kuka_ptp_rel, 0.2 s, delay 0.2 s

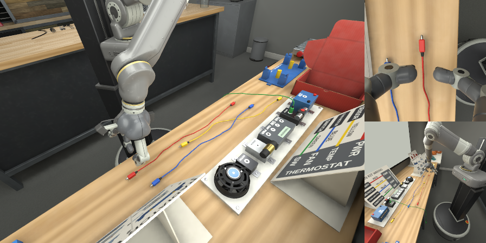R joints 11 60 -57 117 57 40 96, 265 -460 908, -15 -22 -96, -81 58 -1, 22, tips 0 -24 158, 30 124 158, 0 21 160, -30 124 157. Torso joints 859. Base. Camera 544 -732 1356, -25 70 -67, 95 29 -5

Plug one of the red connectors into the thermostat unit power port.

PTP_REL {A1 0.43, A2 2.94, A3 1.28, A4 -1.48, A5 1.58, A6 -2.70, A7 -0.03}
GRIP(22.0)
